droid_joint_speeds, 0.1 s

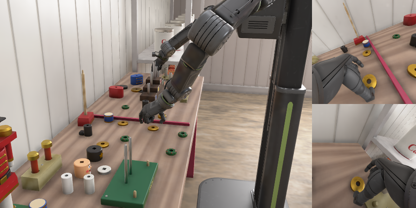R joints 53 56 -92 65 31 -41 114, 547 -490 31, 18 10 -98, 49 -87 0, 40, tips 13 3 100, 13 74 100, 5 36 62, -8 34 55, -18 33 50. L joints 58 62 -117 108 -14 -36 133, 414 236 31, 6 -34 -94, -99 -17 0, 42, tips 13 -3 100, 13 -78 103, 5 -37 62, -8 -33 56, -18 -33 50. Torso joints 765. Base. Camera 196 1318 507, 17 -92 -34, -98 -19 1

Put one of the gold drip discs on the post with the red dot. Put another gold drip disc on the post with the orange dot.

[-0.02, -0.03, 0.00, -0.04, -0.02, 0.01, 0.02, 0.54, 0.001, -0.008, 0.011, 0.001, 0.003, 0.013, 0.000, 0.000, 0.000, 0.000, 0.000, 0.000, 0.000, 0.000, 0.000, -0.05, -0.01, 0.02, -0.01, -0.05, -0.01, 0.03, 0.53, 0.000, 0.000, 0.000, 0.000, 0.000, 0.000, 0.000, 0.000, 0.000, 0.000, 0.000, 0.000, 0.000, 0.000, 0.000, 0.000, 0.000, 0.000, 0.00]
